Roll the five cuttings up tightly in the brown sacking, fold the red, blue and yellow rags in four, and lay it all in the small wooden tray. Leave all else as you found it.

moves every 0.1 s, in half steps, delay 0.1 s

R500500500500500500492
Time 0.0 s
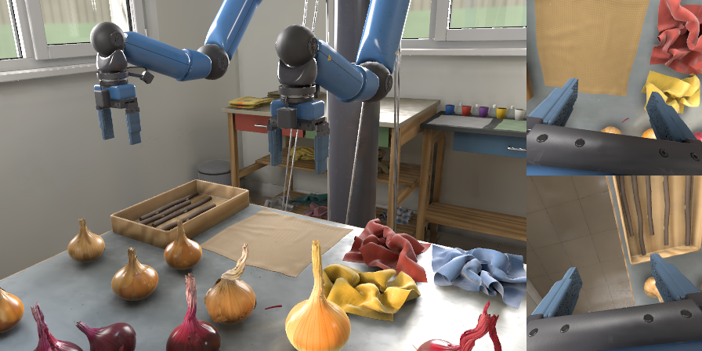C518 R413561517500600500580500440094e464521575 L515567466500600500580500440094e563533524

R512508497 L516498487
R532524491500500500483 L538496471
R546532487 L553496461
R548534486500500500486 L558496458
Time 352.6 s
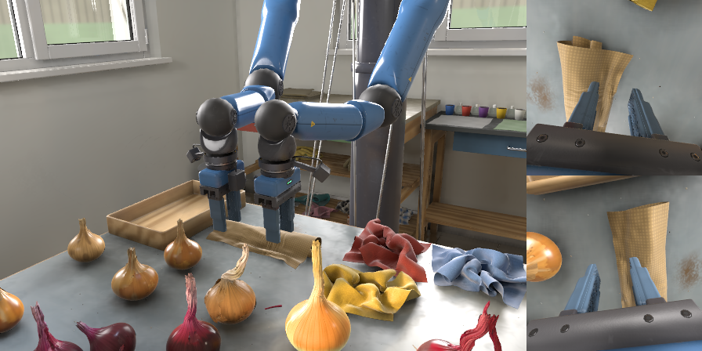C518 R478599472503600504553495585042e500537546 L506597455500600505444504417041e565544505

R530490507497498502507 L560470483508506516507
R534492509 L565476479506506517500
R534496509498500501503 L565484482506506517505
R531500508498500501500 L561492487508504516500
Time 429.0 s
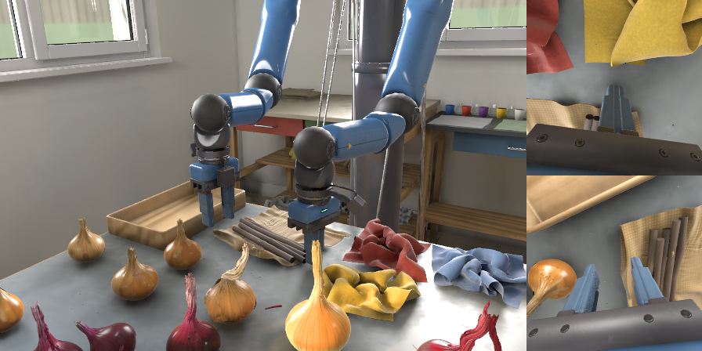C518 R473597474500600500571500570045e499540550 L521610448500600500425500434000e574549507

L490498514
L490498511
L491500508
L494500506
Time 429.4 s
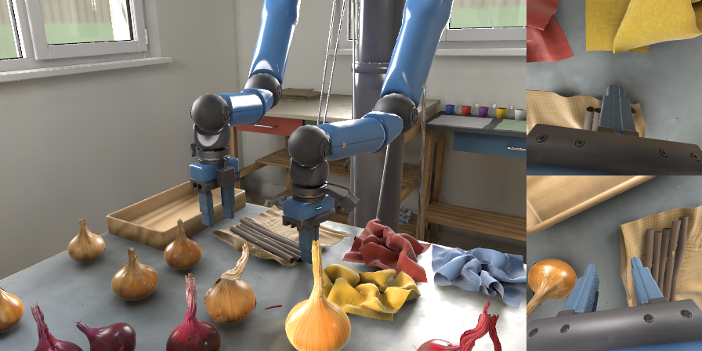C518 R473597474500600500571500570045e499540550 L519610451500600500425500434000e574550509

L498500504
L502498499
L504494495
L507490493
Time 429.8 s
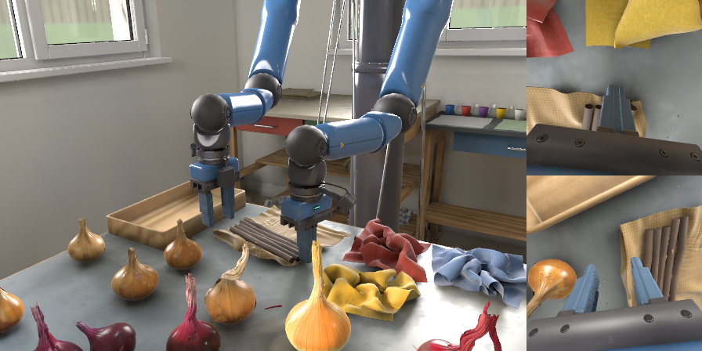C518 R473597474500600500571500570045e499540550 L518610451500600500425500434000e574550509

L505488492500500500510
L498482494500500500507
L493474497500500500510
L486464500
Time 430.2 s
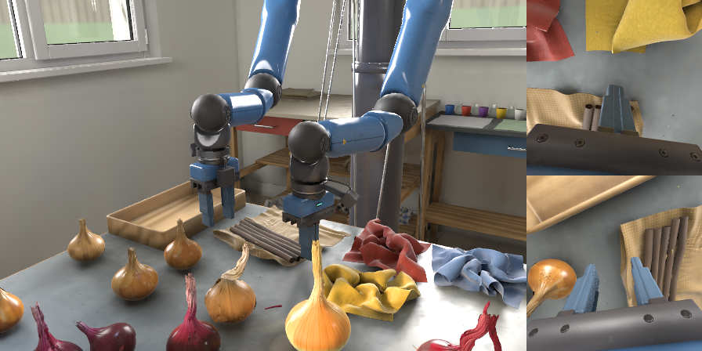C518 R473597474500600500571500570045e499540550 L519607450500600501424500434000e573549508

L481460503
L487474501
L496490500
hold
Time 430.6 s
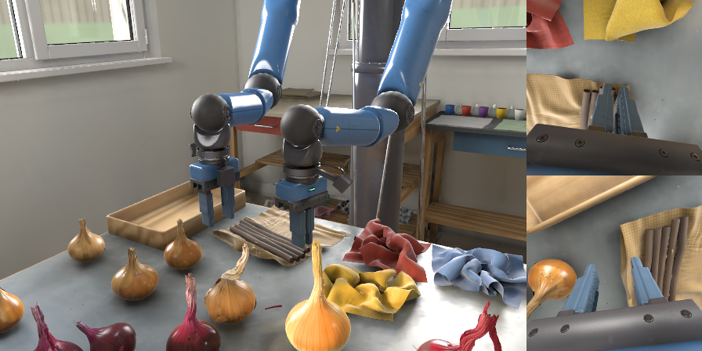C518 R473597475500600500571500570045e499540550 L515600450500600500424500434010e571548507

hold
hold
hold
R504502502500500500497 L483500506500500500504
R510504505500502500493 L465500513500498500509
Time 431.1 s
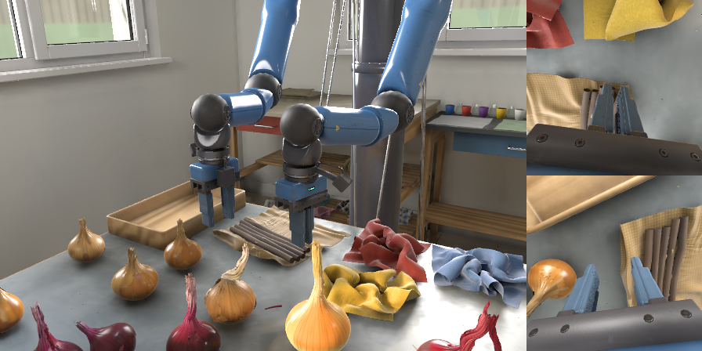C518 R473597474500600500571500570045e499540550 L515600450500600501424500434010e571548507

R512506507 L459500514
R512506507500502500500 L459500514500498500513
R512506507 L458498513
R512506507500502500494 L459498514500498500505
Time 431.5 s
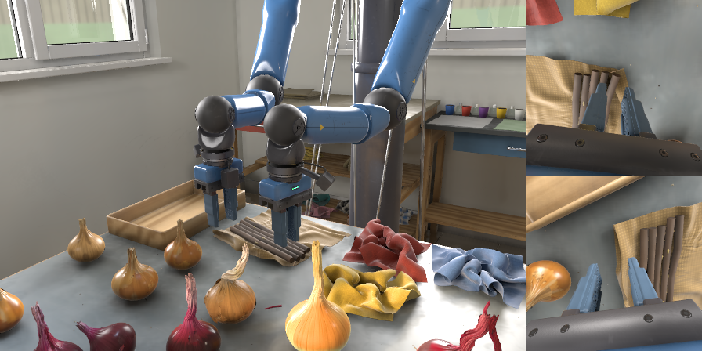C518 R475599476500600500572500569038e500541552 L507600453500600501425500433023e566545506

R512506507 L461498513498498501500
R510504505500502500500 L464500514498498501500
R507502503 L477500508500498500500
hold
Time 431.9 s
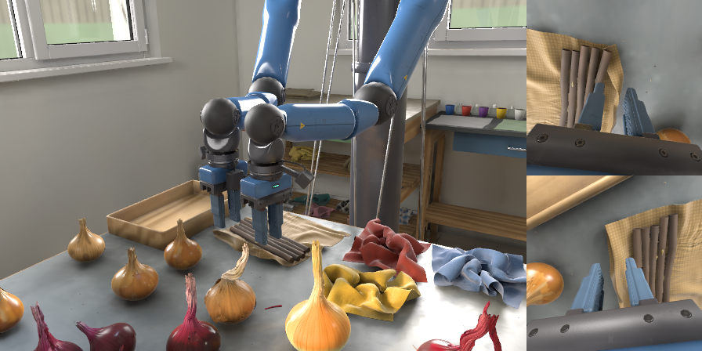C518 R477600477500600500573500568032e501543553 L498600456500600500426500432028e561542506

hold
hold
hold
R498510501500500500497 L496510500500500500497
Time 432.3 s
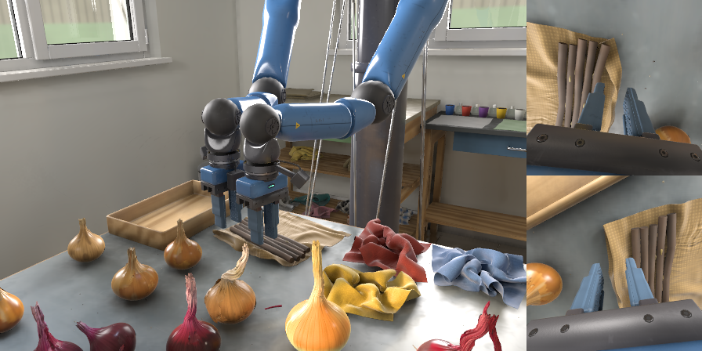C518 R478600477500600500573500568032e501543553 L497600456500600500427500432028e560542505

R497520502500500500496 L491522501500500500495
R495522503 L489524502
R497522502 L494522502
R498520501 L498520501
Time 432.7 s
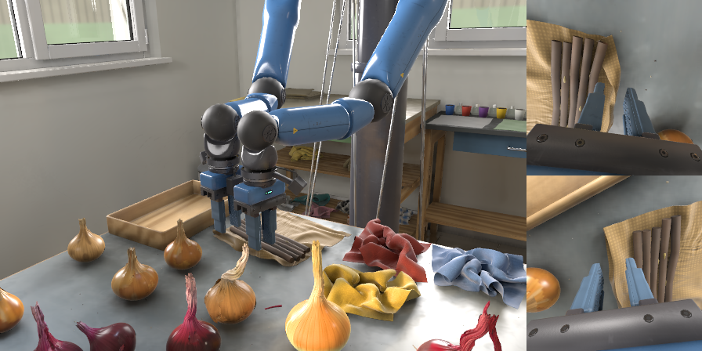C518 R477604477500600500573500568030e501543554 L496604456500600500427500432028e558540505

R501516502 L501518502
R500514500 L500516500
R500516500 L500514500
R500512500 L500510500
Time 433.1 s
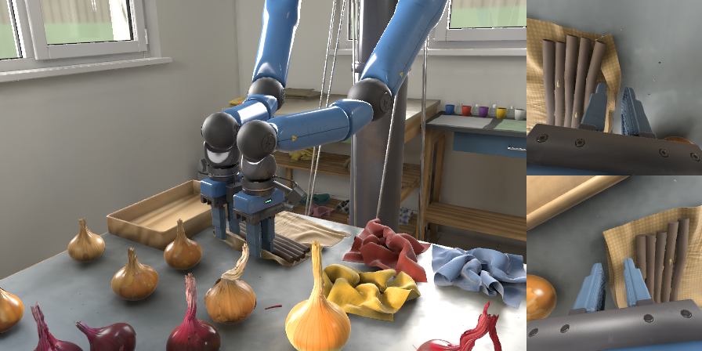C518 R477608478500600500573500568028e501543553 L495608456500600500427500432023e558540505

R501508502 L500506500
hold
hold
R500498500500500500494 L500500500500500500494
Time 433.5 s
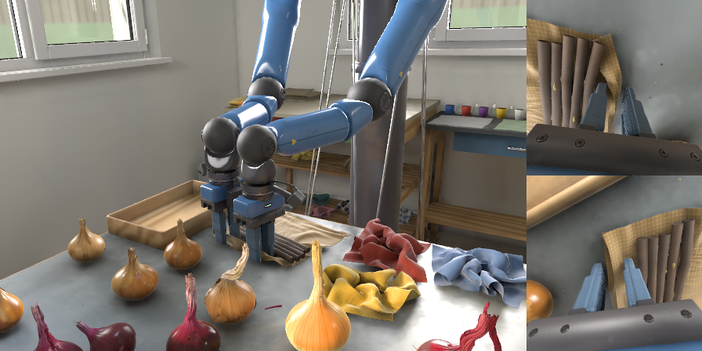C518 R477610478500600500573500568028e501542553 L495610456500600500427500432023e558540504

hold
hold
R500500500500500500497
R500500500500500500494 L501498502500500500494
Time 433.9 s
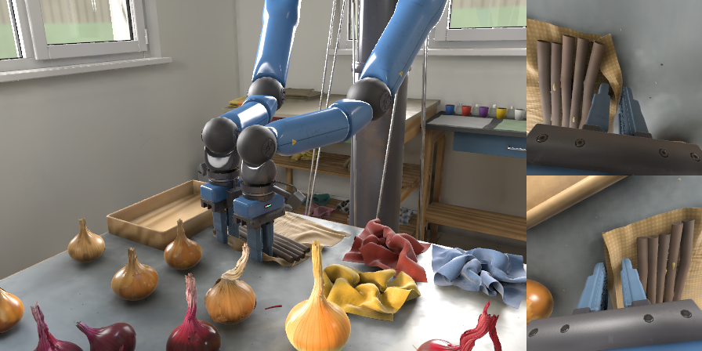C518 R477610478500600500573500568019e501542553 L495610456500600500427500432017e558540504

R500498500500500500494
R499498498500500500493 L501500502500500500497
hold
R500500500 L500500500500500500503
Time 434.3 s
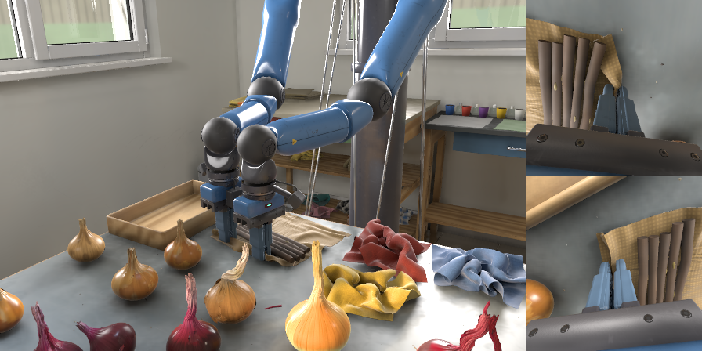C518 R477610477500600500573500568008e501542553 L495610456500600500427500432006e558540505

hold
hold
R500498500500500500497 L500498500500500500497
hold
R500500500500500500497 L501500502500500500497
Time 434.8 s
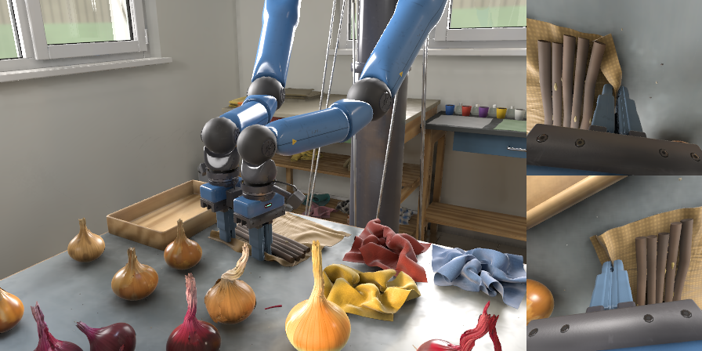C518 R477610477500600500573500568002e501542553 L495610456500600500427500432008e558540504

hold
hold
R500500500498500501504 L500500500500500500497
hold
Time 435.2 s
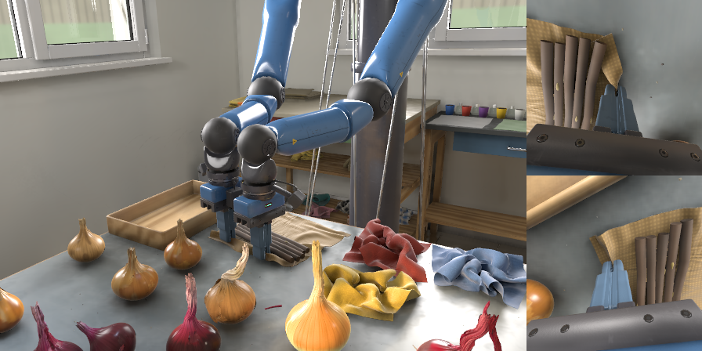C518 R477610477500600500573500568002e501542553 L495610456500600500427500432003e558540505

hold
L501500502500500500504
hold
hold
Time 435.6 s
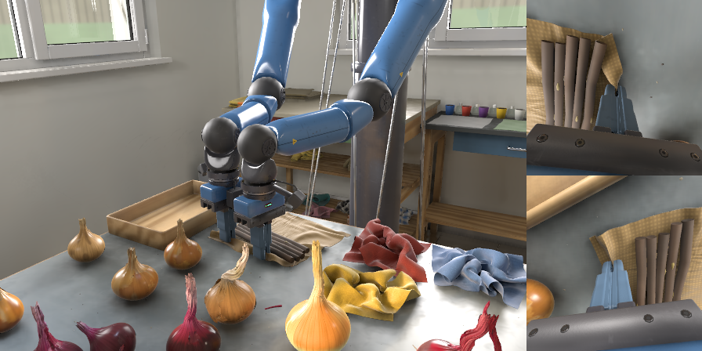C518 R477610477500600500573500568002e501542553 L495610457500600500427500432003e558540505

hold
hold
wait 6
R504492502 L502494503
R506486506 L506486506
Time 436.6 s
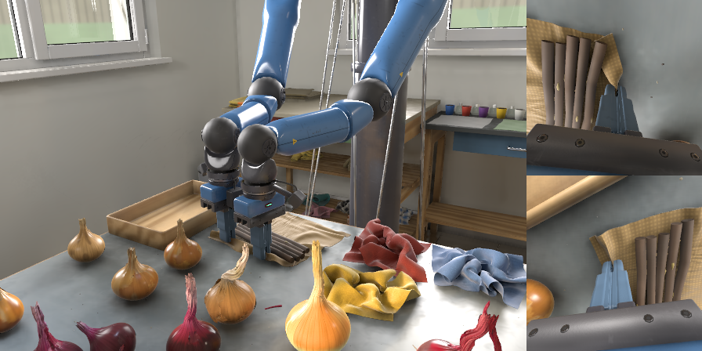C518 R477610477500600500573500568002e501542553 L495610457500600500427500432003e558540505

R508484509 L510482508
R510484508 L510482508
R510484508 L507484507
R510486508 L508486509
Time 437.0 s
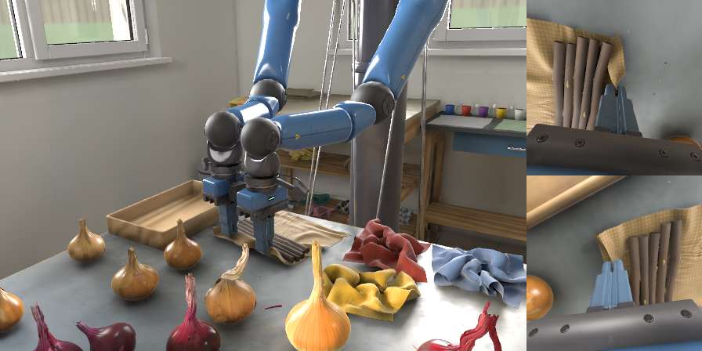C518 R478607479500600499573501568002e502544555 L497607458500600500427500432003e560542507

R508488509 L508486509
R508486509 L510486508498500501500
R511486510 L511486510
R511486510 L511486510
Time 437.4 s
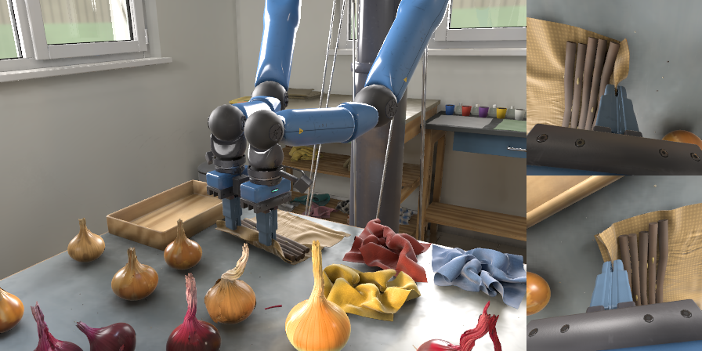C518 R480604481500600499573501568002e503546558 L499604460500600500427499432003e563545509

R511488510 L509486511
R511488510498500501500 L511488510500500500500
R511488510 L511488510
R512488511 L511488510498500501500
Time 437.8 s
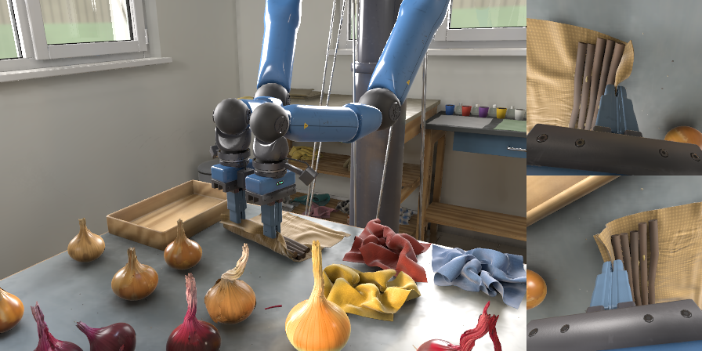C518 R483601483499600499573501568002e505548560 L501601462499600499427499432003e565547511

R512488511501500502500 L512490511
R511490510499500503500 L512490511499500503500
R512492511 L512490511
R512492511498500501500 L512492511498500501500
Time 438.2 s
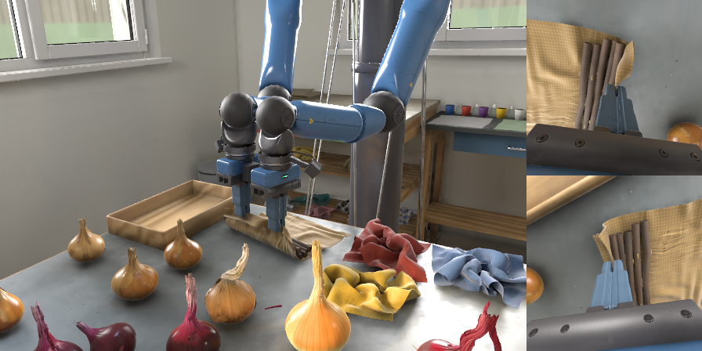C518 R485598485498600498573502568002e506549563 L504598464498600498427497432003e568549513

R512490511 L512492511
R513492513498500501500 L513492513498500501500
R513492513499500503500 L513492513
R512492511499500503500 L512492511498500501500
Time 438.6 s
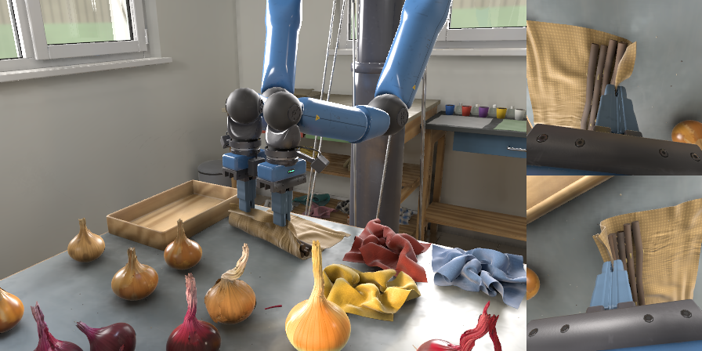C518 R488597488497600497573504568002e508551566 L507597467497600497427496432003e571551516

L507494507
hold
R500498500
hold
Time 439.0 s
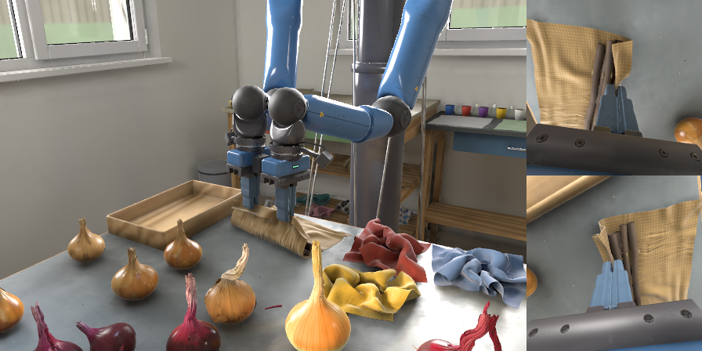C518 R489596489496600497573505568002e509552568 L508595469496600496427495432003e573552517

hold
L502500499
hold
R501500502498500501500 L502500503
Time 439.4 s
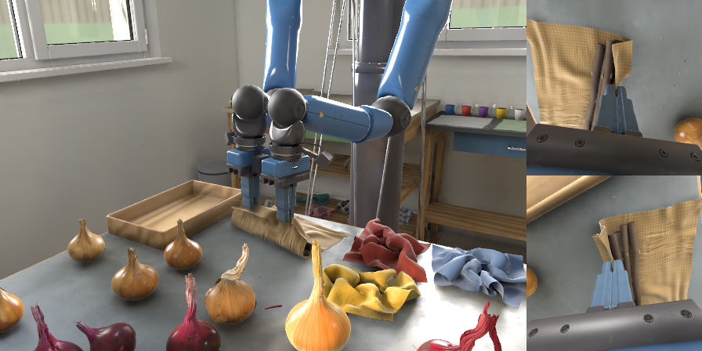C518 R489596489496600497573505568002e509552568 L508596468496600496427495432003e573552517

R507502507 L507500507499500503500
R512502511498500501500 L512502511
R516502514497500502500 L513502513497500502500
R515504512 L513504513497500502500
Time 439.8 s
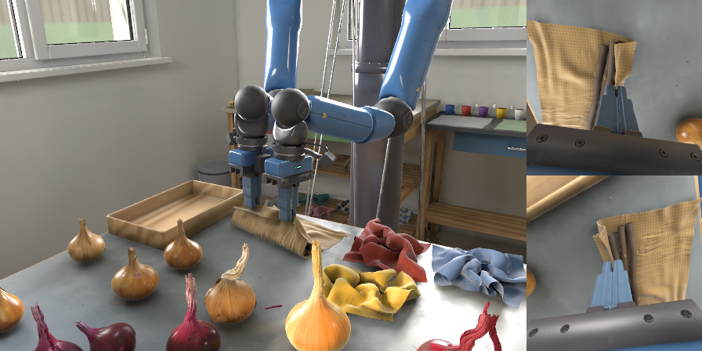C518 R491596491496600496573506568002e510553570 L510596470495600496427494432003e575553519

R512506511499500503500 L512506511
R511508510499500503500 L511506510499500503500
R511508510497500502500 L511508510498500504500
R511510510497500502500 L511510510497500502500
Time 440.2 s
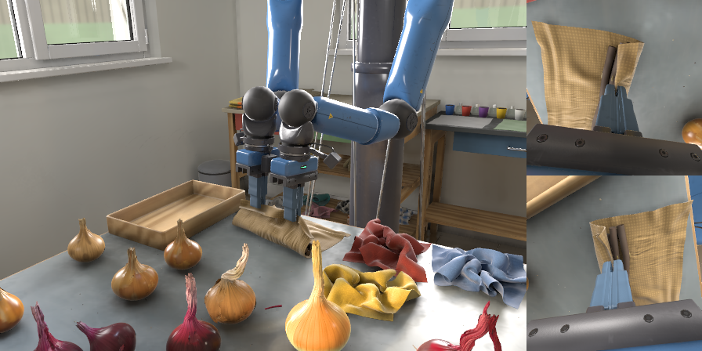C518 R494597493494600494573508568002e512554573 L512597472494600494427491432003e579555522

R512512511498500504500 L512512511497500502500
R509512511496500505500 L511512510496500505500
R508514509 L510514508
R506514506497500502500 L506514506498500504500
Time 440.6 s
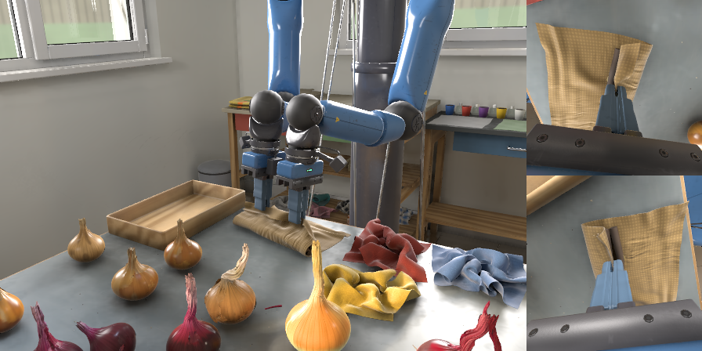C518 R496600495491599492573512568002e513556578 L515600474491599492427488433003e584557525

R505512504 L506514506
R505512504499500503500 L503512505497500502500
R505514504498500504500 L502512503
R504514502 L504514502498500501500
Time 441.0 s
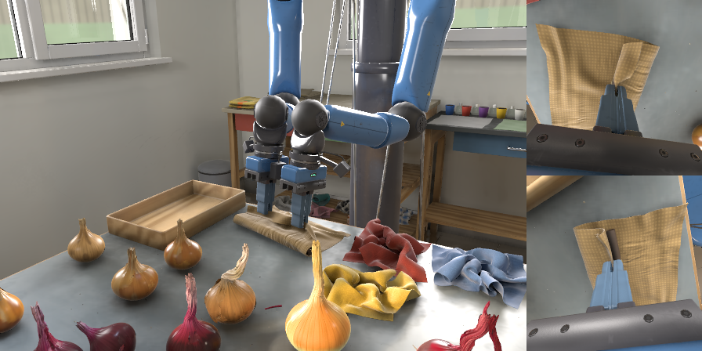C518 R497603496489599490572514567002e514557580 L516603476489599490427485433003e587558528

R502512503498500501500 L504514502
R502510503498500501500 L502510503499500503500
R505508504498500501500 L502506503
R505504504498500501510 L504504502498500501510
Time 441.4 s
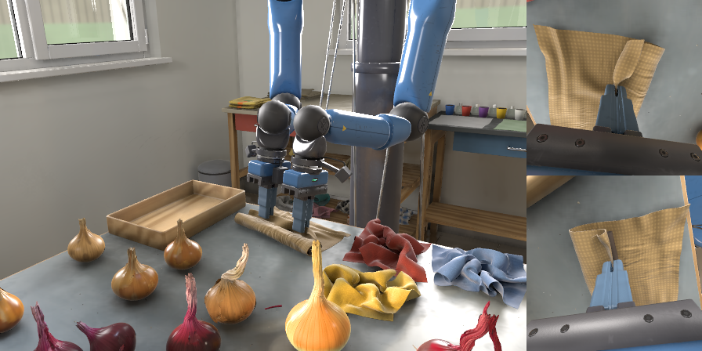C518 R498606497488599489572516567002e515557582 L517606476488599489428484433003e588558529

R504502502498500501506 L505502504498500501505
R504500502500500500510 L503500505500500500510
R503498505 L503500505500500500500
R503498505500500500516 L505498504500500500505
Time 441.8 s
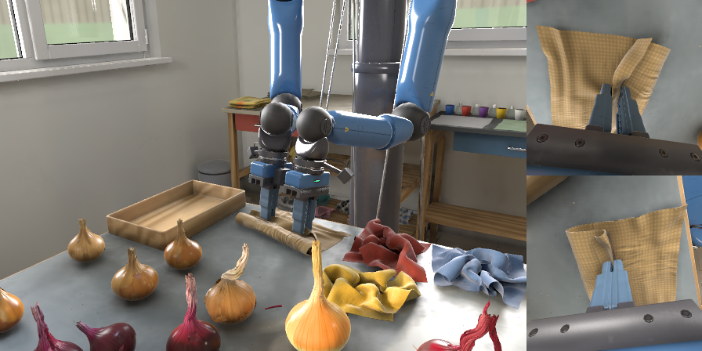C518 R499607498487599488572517567002e515558583 L517607477487599489428483433013e589559530

R505500504 L505498504
R506500506500500500506 L506498506500500500511
R507498507 L507498507
R508494509500500500506 L510496508500500500506
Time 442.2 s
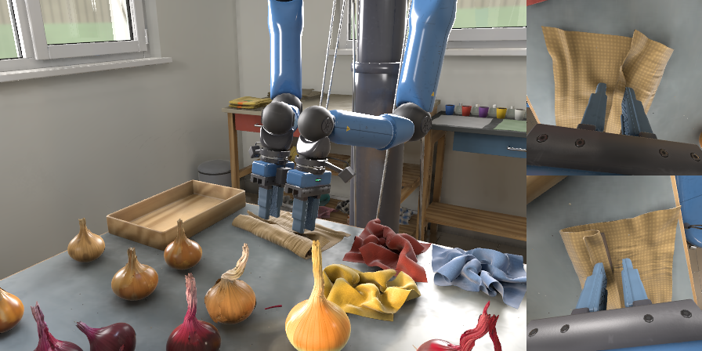C518 R500606499487599488572517567024e515558585 L519606478487599488428483433024e591559531

R508492509 L510494508
R506488506500500500507 L506488506500500500507
R504480502 L502478503498500501500
R502472499499500503508 L500472500498500501508
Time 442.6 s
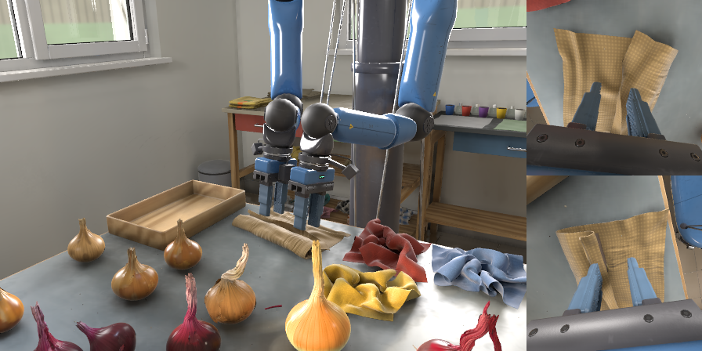C518 R501605501487598488572517567037e516558586 L520605480487599488428483433037e592559532

R500468500 L500470500498500501500
R499470498498500501512 L497470499498500501512
R494478494 L495476496
R488482489502500499513 L488482489502500499513
